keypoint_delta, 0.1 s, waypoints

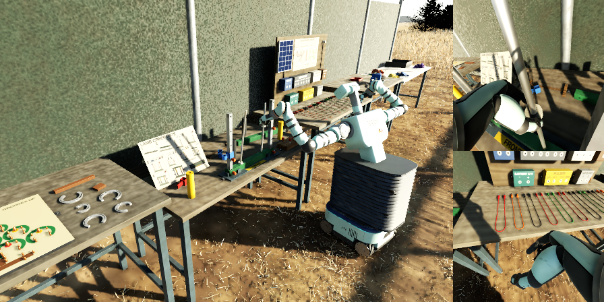R 1090 622 2308, -49 78 -38, -21 32 92, 30, tips 13 10 105, 13 69 106, 5 36 62. L 243 624 1817, -8 85 51, 99 1 12, 16, tips 13 -19 104, 13 -59 106, 5 -37 57. Base. Camera 883, -1 41 91, 100 2 0

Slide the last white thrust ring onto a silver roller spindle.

R501500499499498497498501506t500500500i500500500m500500499 L497547500489499499519500503t500495499i501505498m500501499 B500500500
